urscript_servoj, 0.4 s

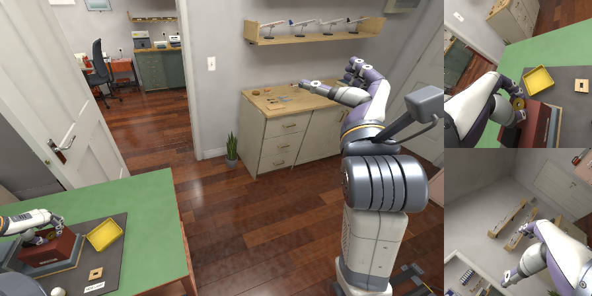R joints 37 1 -24 135 -19 -69 105, 541 -68 665, 73 66 17, 63 -75 20, 96, tips 15 -12 123, 21 106 124, 4 106 125, -13 107 122, -28 104 102. L joints -37 42 57 81 86 -75 -66, 239 664 155, -1 0 -100, -96 26 0, 20, tips 15 -26 124, 25 -58 125, 7 -63 125, -10 -40 61, -21 -40 55. Torso joints 896. Base. Camera 132 25 778, 74 23 -63, 30 -96 0
servoj([0.6473, 0.0162, -0.4255, 2.3598, -0.3294, -1.2092, 1.8333]) # right
rq_move(0) # right
set_thumb([0.015, -0.012, 0.123]) # right
set_index([0.021, 0.106, 0.124]) # right
set_middle([0.004, 0.106, 0.125]) # right
set_ring([-0.013, 0.107, 0.122]) # right
set_little([-0.028, 0.104, 0.102]) # right
servoj([-0.6463, 0.7288, 0.9920, 1.4131, 1.4976, -1.3009, -1.1447]) # left
rq_move(203) # left
set_thumb([0.015, -0.026, 0.124]) # left
set_index([0.025, -0.058, 0.125]) # left
set_middle([0.007, -0.063, 0.125]) # left
set_ring([-0.010, -0.040, 0.061]) # left
set_little([-0.021, -0.040, 0.055]) # left
set_torso([0.896])
set_base([0.000, 0.000, 0.0000])

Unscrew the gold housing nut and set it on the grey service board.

servoj([0.6460, 0.0168, -0.4253, 2.3623, -0.3295, -1.2100, 1.8330]) # right
servoj([-0.6228, 0.4987, 1.0002, 1.7773, 0.8225, -1.0853, -0.0469]) # left
rq_move(243) # left
set_thumb([0.019, -0.059, 0.111]) # left
set_index([0.021, -0.042, 0.118]) # left
set_middle([0.006, -0.045, 0.117]) # left
set_ring([-0.010, -0.040, 0.058]) # left
set_little([-0.021, -0.041, 0.052]) # left
